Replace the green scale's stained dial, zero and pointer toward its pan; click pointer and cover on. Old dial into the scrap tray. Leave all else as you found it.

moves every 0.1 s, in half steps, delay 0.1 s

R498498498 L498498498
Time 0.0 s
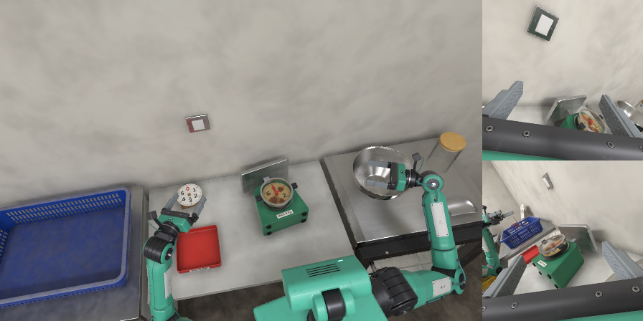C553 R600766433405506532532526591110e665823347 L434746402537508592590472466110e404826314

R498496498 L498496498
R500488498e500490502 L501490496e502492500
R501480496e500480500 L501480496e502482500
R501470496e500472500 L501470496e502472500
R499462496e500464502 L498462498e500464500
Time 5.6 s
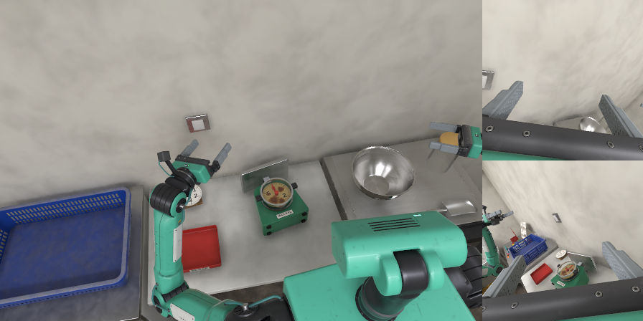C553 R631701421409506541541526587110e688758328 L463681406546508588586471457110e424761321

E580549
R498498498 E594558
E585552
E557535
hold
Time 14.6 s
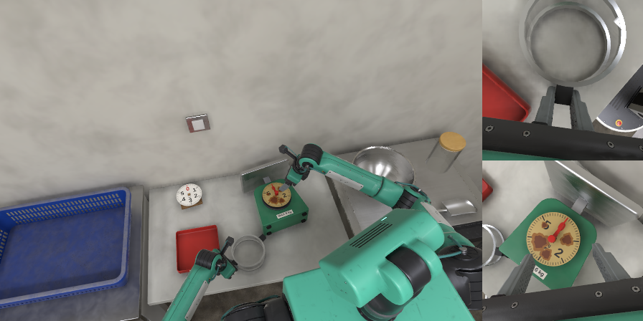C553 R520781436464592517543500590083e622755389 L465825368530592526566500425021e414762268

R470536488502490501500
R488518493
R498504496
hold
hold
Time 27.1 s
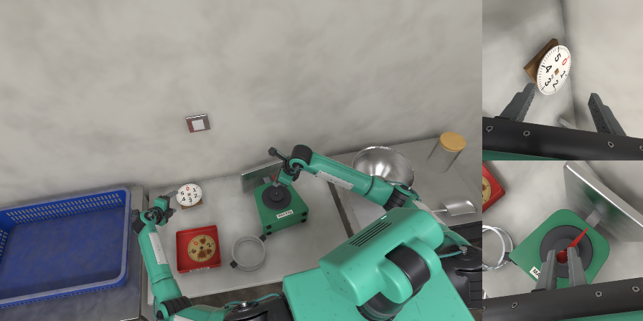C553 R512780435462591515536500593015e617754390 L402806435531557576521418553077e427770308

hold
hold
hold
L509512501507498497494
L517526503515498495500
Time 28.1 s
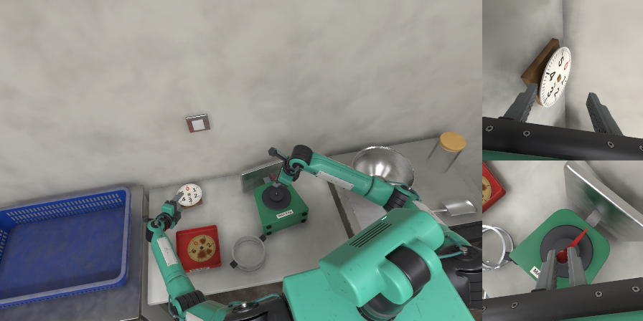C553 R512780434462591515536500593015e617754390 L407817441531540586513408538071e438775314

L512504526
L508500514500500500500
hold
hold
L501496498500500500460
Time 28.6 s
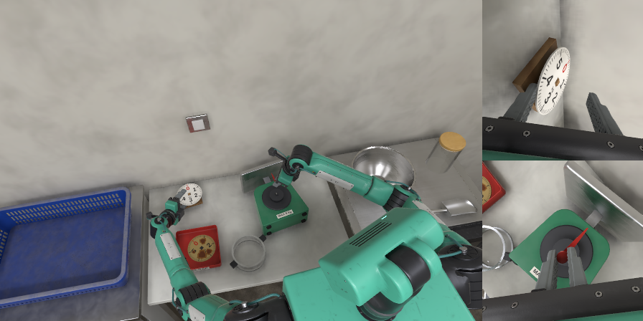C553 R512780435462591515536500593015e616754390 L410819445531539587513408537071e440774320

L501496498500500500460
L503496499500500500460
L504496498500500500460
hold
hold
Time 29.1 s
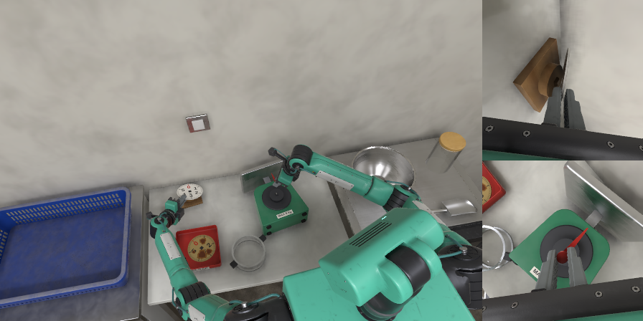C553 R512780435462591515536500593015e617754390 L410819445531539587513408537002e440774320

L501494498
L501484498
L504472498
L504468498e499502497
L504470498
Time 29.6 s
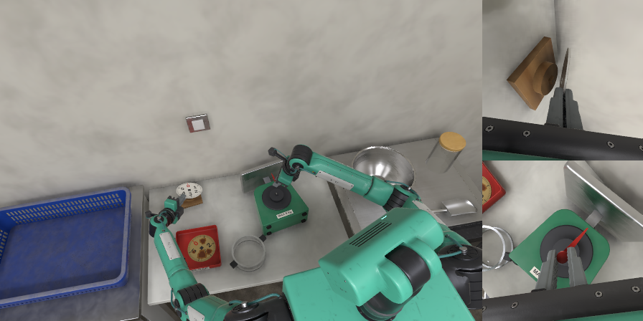C553 R512780435462591515536500593015e617754390 L409815445531539587513408537001e439774319

L504480498
hold
hold
hold
L512472496503500499500
L527448491
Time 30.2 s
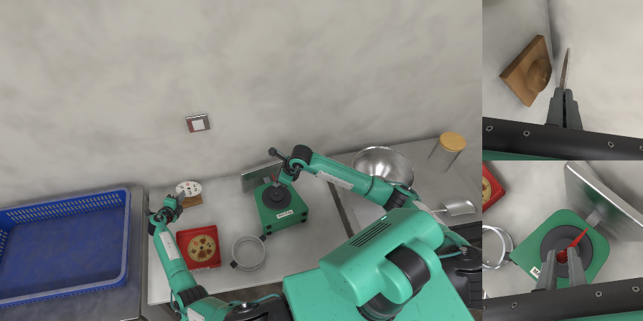C553 R512780435462591515536500593015e617754390 L410812445531539587513408537001e439775318

L556444478504500500500
L583454469506498499500
L599466465507498497500e534538441
L604474466507500497500e539534449
L604480466507500497500e539532452
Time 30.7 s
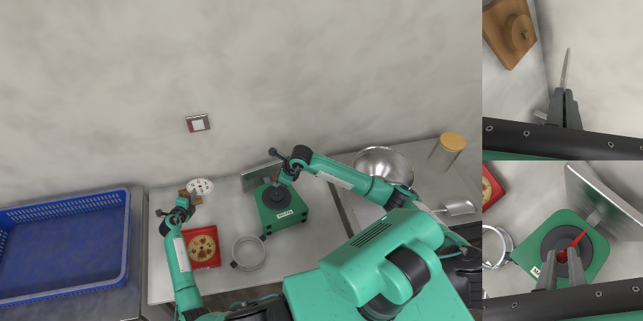C553 R512780434462591515536500593015e617754390 L428801439530536589512407534001e441781304

L602480464e540530454
L605480464504500498500
L602480464506500499500
L602480464506500499500
L602480464506500499500
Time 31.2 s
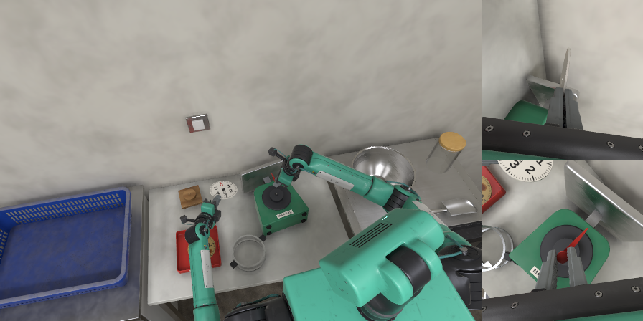C553 R512780435462591515536500593015e616754390 L454796430529532590510405530001e453789290

L601480466506498499500
L601480466504498498500
L602480464504500498500
L602480464506500499500
L603480467506500499500
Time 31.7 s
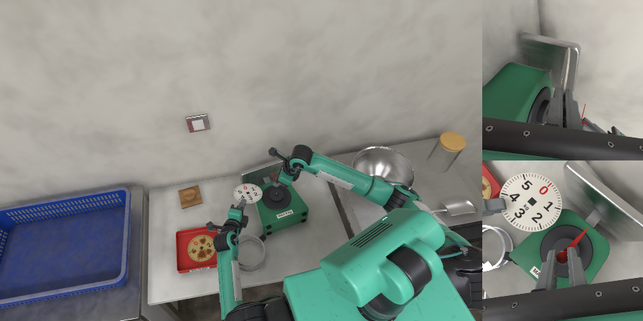C553 R513780435462591515536500593015e616754390 L481792420529528592509404527001e472795280

L601482473506498499500
L598490495504498498500e584500498
L592498519504500498500
L564504537
L536506541
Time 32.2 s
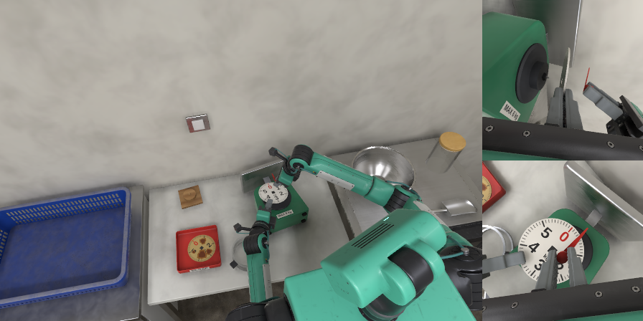C553 R513780435462591515536500593015e616754390 L507790419528524593507403523001e496797277

L516504524
hold
hold
L498498496
L497502498
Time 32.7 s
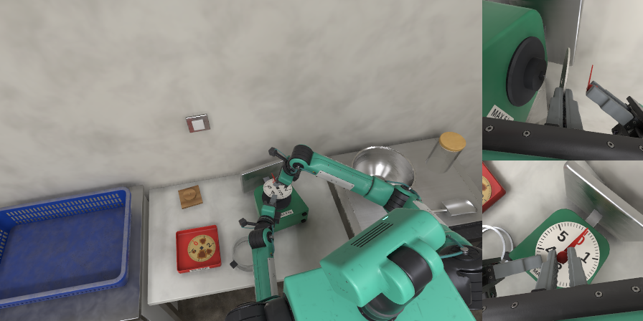C553 R513780434462591515536500593015e616754390 L510791424528524593507403523001e500796282

L494516494
L492532490500498500500
L494534491
L497524493
L499514497
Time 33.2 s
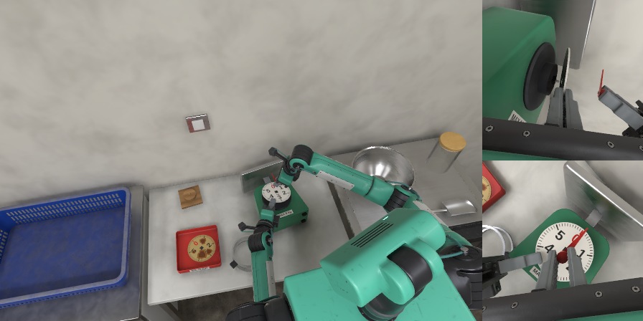C553 R513780435462591515536500593015e616754390 L508797423528525593507403524001e498796280

L501504498500500500540
L501498498500500500540
L501498498500500500535
hold
R499502497 L499498494
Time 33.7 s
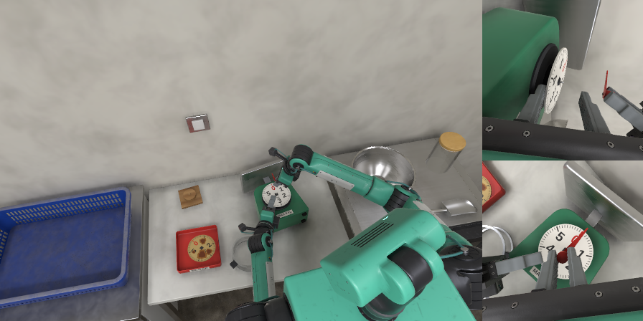C553 R513780435462591515536500593015e616754390 L508799423527525593507403524049e497797279

R499518497 L495498481
R499536497e496518488 L490496463e484500469
R500550496e496524483 L487490449
R498554496 L484480443
R499550497 L487476449
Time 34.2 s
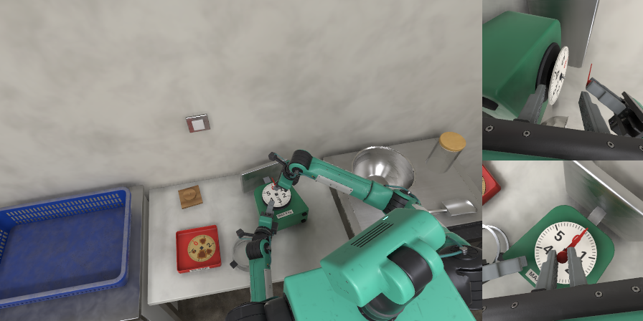C553 R512789434462591514536500593015e616757388 L506797415527525593507403524049e495796273

R501538498501500498500 L490476463
R501522498 L494486480
hold
L501498498
R501498498
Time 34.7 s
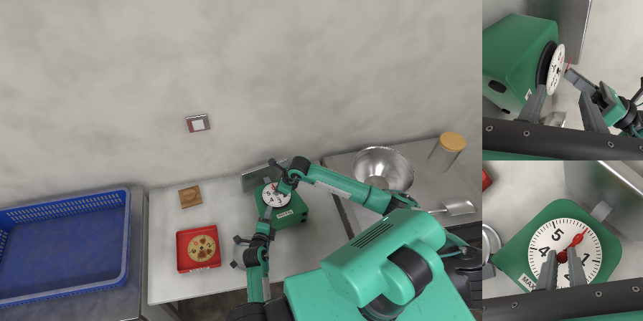C553 R512796434462591515536500593015e616760386 L504794408527525593507403524049e494796266

L501498498501502503500
R502504497499500502500 L495498492502506508500
R501512498 L490498486502512513500
R501516498 L484498481502520520500
R499514497 L479498477501524524500
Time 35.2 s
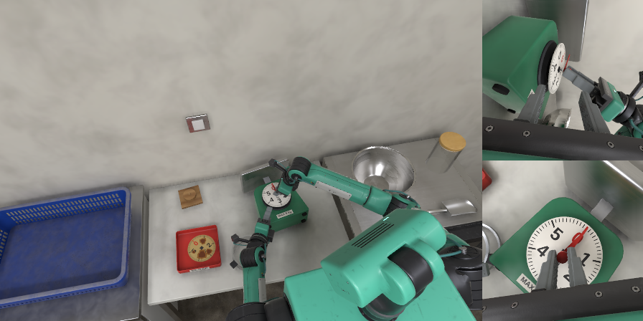C553 R513798435462591514536500593015e616761386 L503793407532526591515404522049e488796265

R499508497 L478498475502526527500e379482502
L478498475502526527500
L478498475502526527500
L478498475502526527500
L480498476503528525500
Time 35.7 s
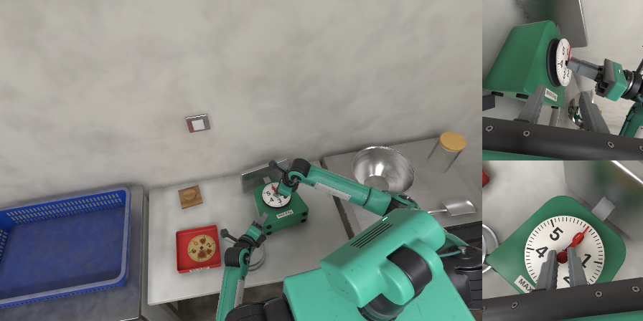C553 R512800434462591514536500593015e616761385 L497793401545534583543411514049e459791265

L478498475501528524500
L478500475500526526500
L478500475502526527500
L478500475502526527500
L476498474502526527500
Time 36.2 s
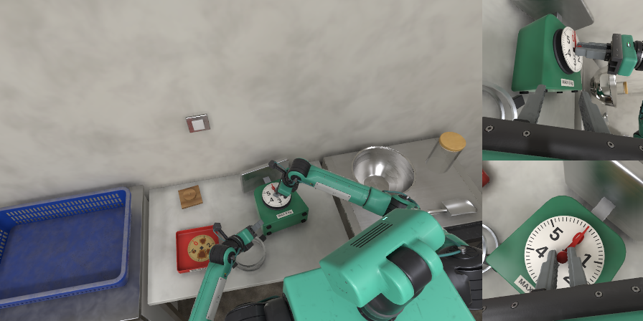C553 R512800434462591514536500593015e616761385 L490793395554545571565424498049e435779267

L476498474502526527500
L478498475502526527500
L478500475502526527500
L477500476503526525517
L476502474502526527500
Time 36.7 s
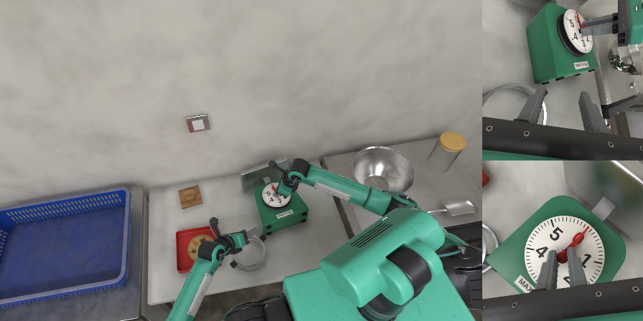C553 R512800434462591514536500593015e616761385 L484793388557558558579443479049e419767270

L476504474502526527500
L479508473500526526500
L481510474502526527500
L482514472502526527500
L482516472502526527500
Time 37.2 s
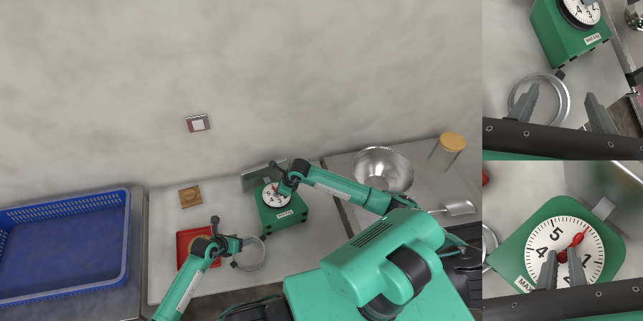C553 R512800434462591514536500593015e616761385 L477795382554571546583464458066e410757272

L482514472502526527500
L482516472502526527500
L482516472502526527500
L482516472502526527500
L480516471500526526500
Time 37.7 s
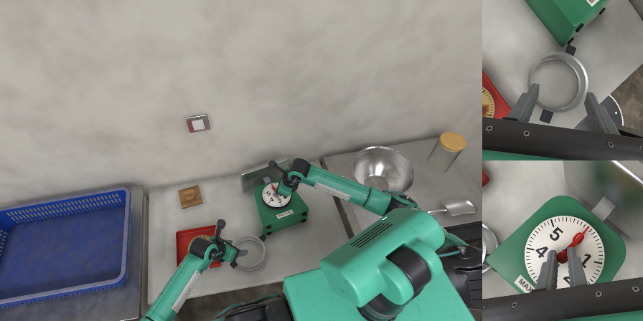C553 R512800434462591514536500593015e616761385 L472800375544583535577485438066e405750273

L481514474501524524500
L485510479502520520500
L489508484502514515500
L496504491502508508500
hold
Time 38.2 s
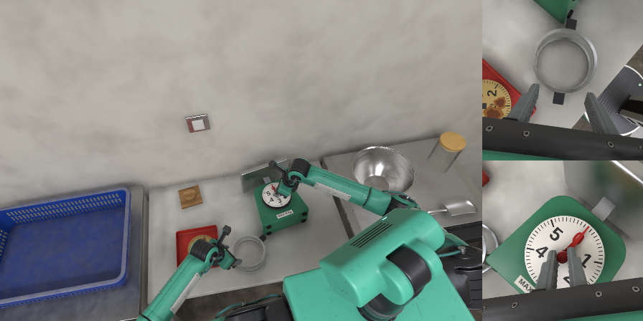C553 R512800434462591514536500593015e616761385 L467803370534589530566500425066e403746273

hold
hold
R501504498 L498526496493498507480
R501512498 L494556491487498513500
R501518498 L494576491485498517500
R501524498 L493580493486498515500
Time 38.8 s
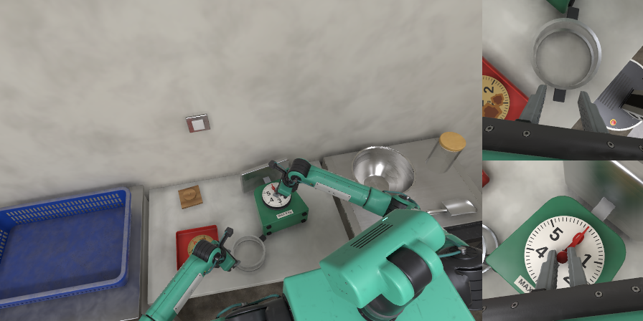C553 R512800435462591515536500593015e616761385 L466810369530592525566500425046e404749275

R501530498 L496570495491500511500
R502534497 L498550499
R499534497 L500526500
L500508500500500500460
R501526498 L499500502500500500460
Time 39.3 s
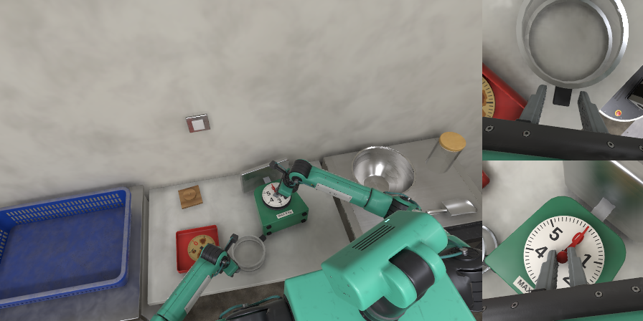C553 R513800435460591516536500593015e617761385 L465825367522596519566500425046e409756277

R501520498 L501498503500500500466
R500518496
hold
L501498498
hold
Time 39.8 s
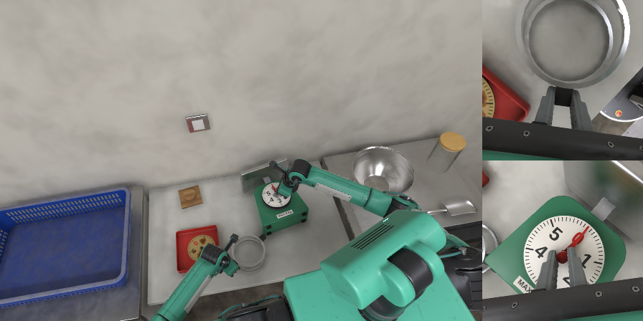C553 R513800435461591515536500593015e617761385 L465825368522596519566500425021e409756277

hold
hold
L499498502
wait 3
R499506497 L500482500
R499496497 L501468498
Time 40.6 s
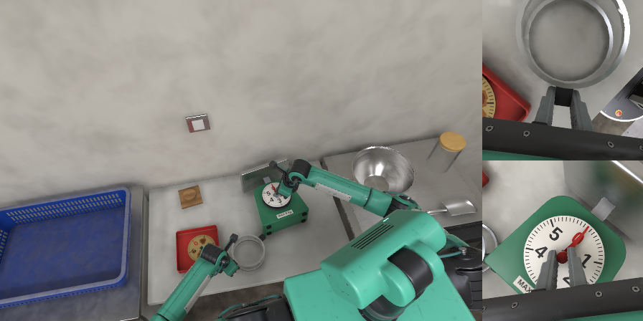C553 R513800435461591515536500593015e617761385 L465825368522596519566500425021e409756277

R499494497 L501462498
L502466497
L501478498
hold
hold
